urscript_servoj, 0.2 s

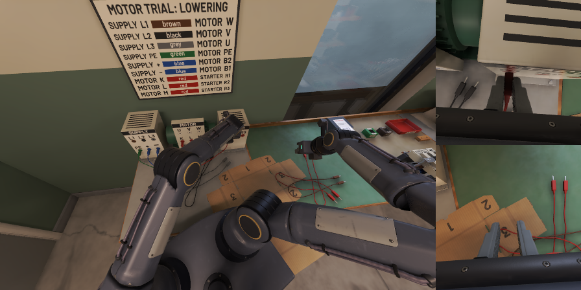R joints -10 -39 -64 120 -48 41 -6, 166 -564 216, 39 -26 -88, -56 -83 0, 24. L joints -57 83 3 42 -35 54 50, 463 -359 135, 41 -18 -89, -41 -91 0, 11. Torso joints 591. Base. Head -31 52. Camera 33 -41 749, 53 -32 -78, -52 -85 0
servoj([-0.1694, -0.6734, -1.1104, 2.0916, -0.8328, 0.7105, -0.0976]) # right
rq_move(199) # right
servoj([-1.0000, 1.4522, 0.0439, 0.7299, -0.6090, 0.9365, 0.8718]) # left
rq_move(229) # left
set_torso([0.591])
set_base([0.000, 0.000, 0.0000])
set_head([-0.5495, 0.8991])

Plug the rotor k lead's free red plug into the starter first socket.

servoj([-0.1788, -0.6694, -1.1196, 2.0865, -0.8322, 0.7093, -0.0980]) # right
servoj([-0.9850, 1.5000, 0.0520, 0.6317, -0.6064, 0.9599, 0.8294]) # left
rq_move(254) # left
